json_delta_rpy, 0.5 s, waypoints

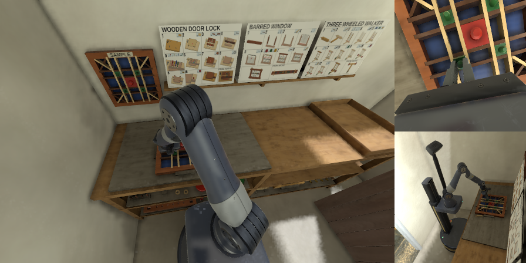R 489 219 94, 33 -11 -94, -1 -99 11, 14. Base. Head -8 48. Camera 19 143 769, 66 -10 -74, -15 -99 0

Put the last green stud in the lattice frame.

{"arm": {"position": {"x": 0.1, "y": 1.0, "z": -6.6}, "grip": 0.00}}
